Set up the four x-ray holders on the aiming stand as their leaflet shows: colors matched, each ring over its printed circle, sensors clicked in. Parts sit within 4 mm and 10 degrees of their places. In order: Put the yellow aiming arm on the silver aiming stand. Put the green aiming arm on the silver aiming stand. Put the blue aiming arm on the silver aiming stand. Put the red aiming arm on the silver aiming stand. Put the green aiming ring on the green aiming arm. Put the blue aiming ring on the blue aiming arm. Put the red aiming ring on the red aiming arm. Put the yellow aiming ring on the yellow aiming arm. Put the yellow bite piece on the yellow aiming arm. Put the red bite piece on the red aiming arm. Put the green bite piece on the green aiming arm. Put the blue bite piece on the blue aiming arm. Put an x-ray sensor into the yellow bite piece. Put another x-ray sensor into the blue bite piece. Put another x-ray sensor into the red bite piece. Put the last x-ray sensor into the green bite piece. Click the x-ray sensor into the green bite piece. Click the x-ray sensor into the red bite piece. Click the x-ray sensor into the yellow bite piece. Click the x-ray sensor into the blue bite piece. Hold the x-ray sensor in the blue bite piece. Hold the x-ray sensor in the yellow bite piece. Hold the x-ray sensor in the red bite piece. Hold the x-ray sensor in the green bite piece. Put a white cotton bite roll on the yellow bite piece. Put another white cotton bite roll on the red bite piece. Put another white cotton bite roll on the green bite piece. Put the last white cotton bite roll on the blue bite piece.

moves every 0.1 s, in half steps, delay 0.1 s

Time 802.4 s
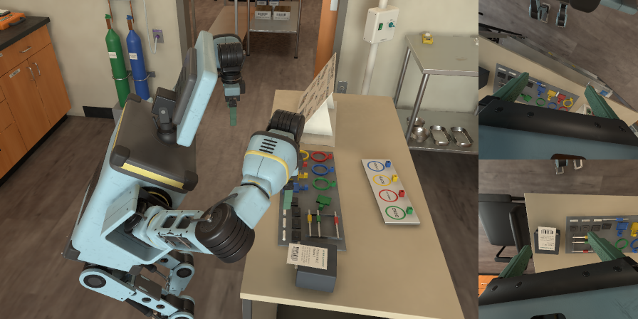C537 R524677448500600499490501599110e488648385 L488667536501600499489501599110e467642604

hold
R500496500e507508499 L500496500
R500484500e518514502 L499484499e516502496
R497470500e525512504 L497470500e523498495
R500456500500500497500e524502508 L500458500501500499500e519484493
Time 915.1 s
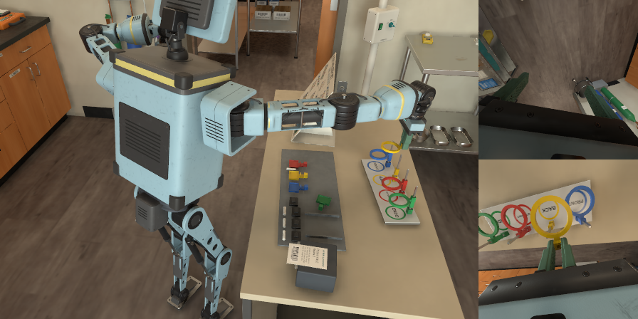C537 R646706543500600500502500600013e574651514 L409686671488597520419478554110e340641649

hold
hold
R499502496501500499500
R496502490
R493504481501500499500
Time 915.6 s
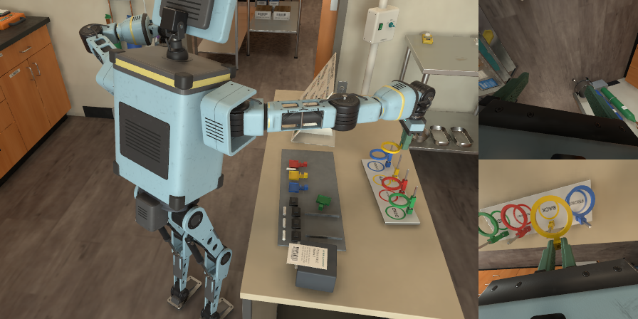C537 R646706543500600500502500600013e575651513 L409686671488597520419478554110e340641649

R491506479503500497500
R491506479503502497500e497494445
R492506483
R496510490501500499500
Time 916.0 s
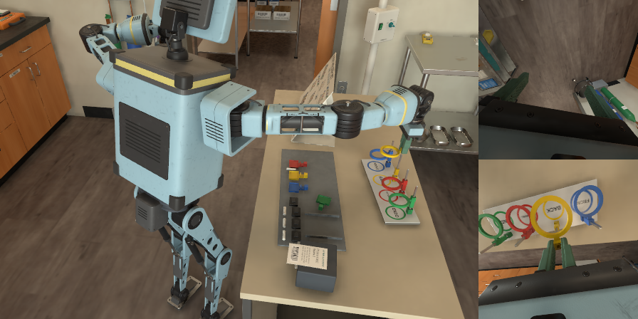C537 R644707538502600501503499600013e575651502 L409686671488597520419478554110e340641649

R500518497
R500524500
R499528501
R500538500
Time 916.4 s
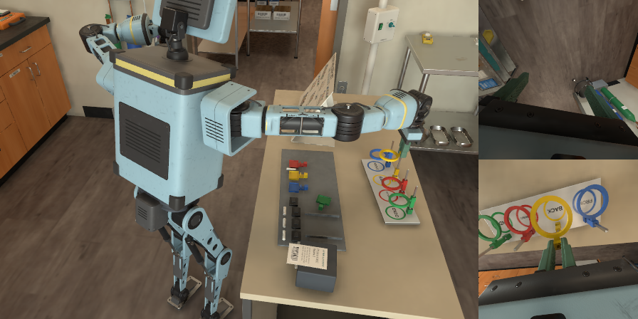C537 R644711537503600502502498600013e574652499 L409686671488597520419478554110e340641649

R500548500
R500552500
R500548500
R500536500
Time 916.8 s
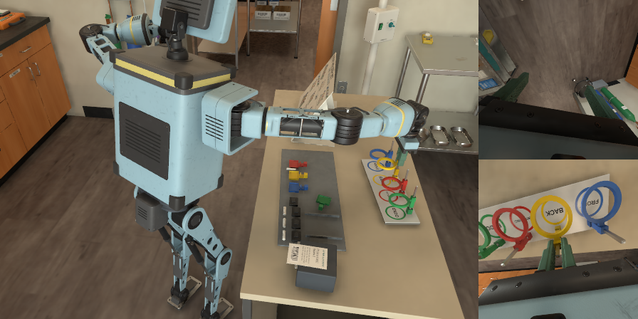C537 R644721537502600502502498600013e574656500 L409686671488597520419478554110e340641649

R500524500
hold
R500504500
R500504500
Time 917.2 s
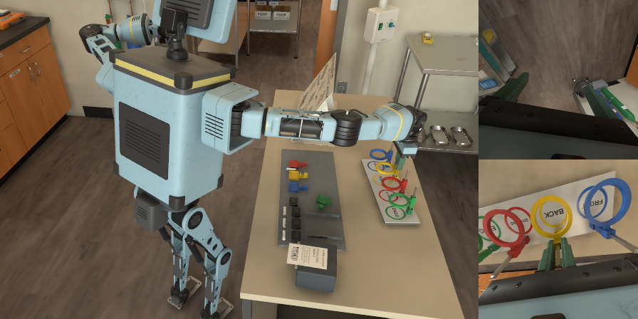C537 R644725537503600502502498600013e574659501 L409686671488597520419478554110e340641649

hold
R500504500499500501516
hold
hold
hold
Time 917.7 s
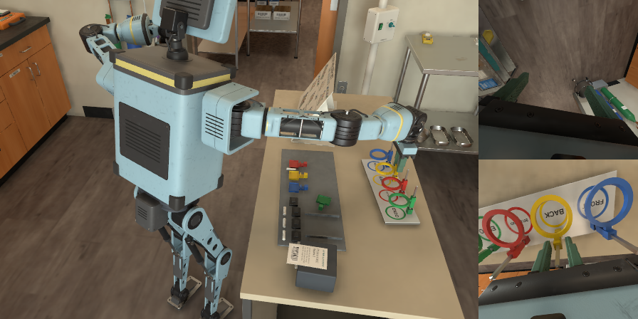C537 R644726537502600501502499600028e574659502 L409686671487597520419478554110e340641649

hold
hold
hold
R500486500
R500468500
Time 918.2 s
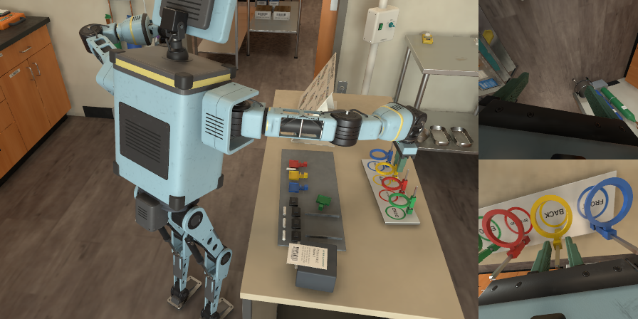C537 R644726537502600501502499600029e574659502 L409686671488597520419478554110e340641649

R500450500
R500442500
R500438500
R497438500500496500500
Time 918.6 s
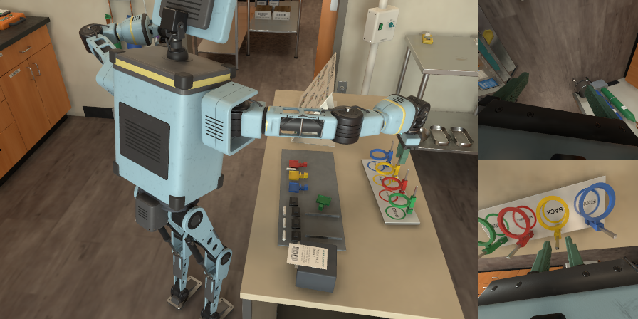C537 R644714538502600502502498600029e575655500 L409686671488597520419478554110e340641649

R482446501500480500500e497472473
R462458503500460500500
R439476505501438501500
R425496508500422503500
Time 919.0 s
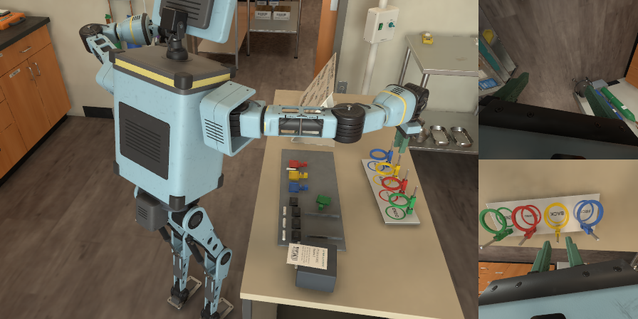C537 R640704538503600502487498599029e574650494 L409686671488597520419478554110e340641649

R419508508500416503500
R416516507500414503503
R416522507500412503500
R418524509500412503500
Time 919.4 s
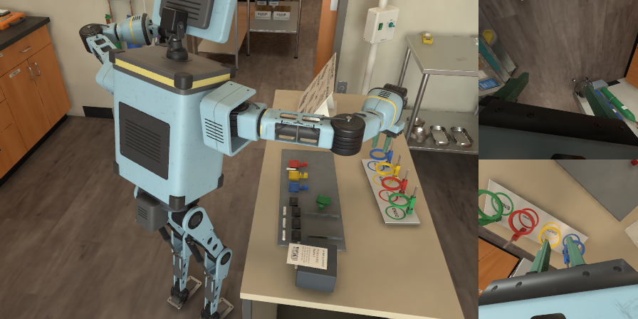C537 R620706540501600502427499568032e570651480 L409686671488597520419478554110e340641649

R416528507500412503500
R416530507500412503504
R416530507500412503500
R418530509500414503500
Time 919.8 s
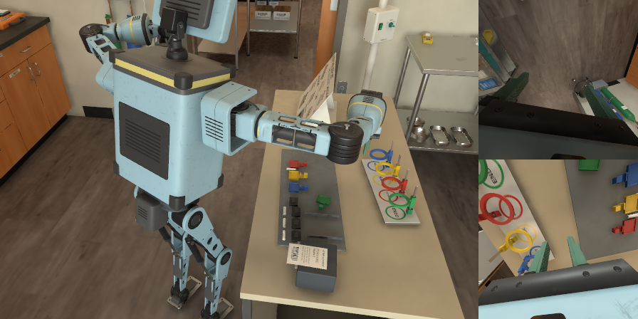C537 R602712542499600501400499508036e567653473 L409686671488597520419478554110e340641649

R418534509501414501500
R419534508500414500500
R418536509499414501500
R418538509500414503500
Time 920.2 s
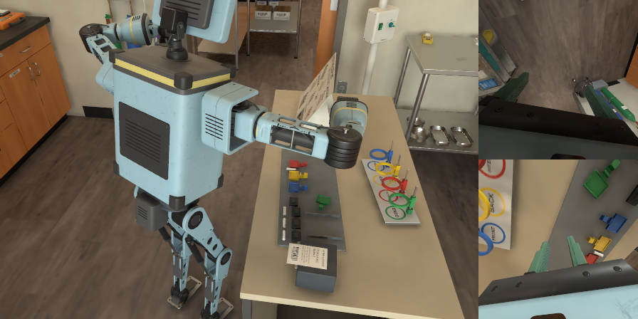C537 R584719544500600500416500445036e565654469 L409686671488597520419478554110e340641649

R421538509501416501500
R422538508501418501500e504500507
R432536506501428501500
R447530506500442500500
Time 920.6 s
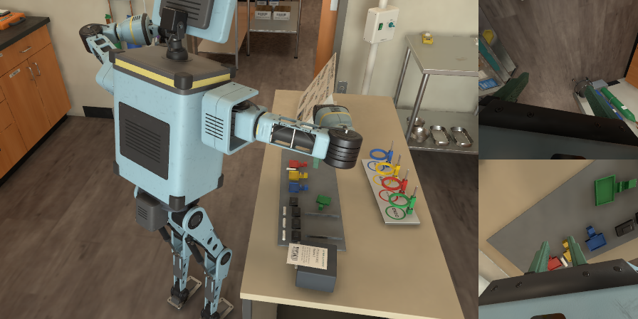C537 R567728545499600500464500407036e566655469 L409686671488597520419478554110e340641649

R465524503500462500500
R480516502501478501500
R490508501
R497504500500498500500
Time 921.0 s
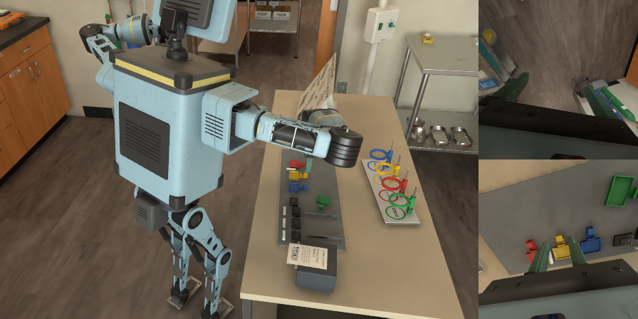C537 R560732546499600500489500401036e567656471 L409686671488597520419478554110e340641649

hold
R500500500
R500500500500500500500
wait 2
R500502500500500500493
R503506500
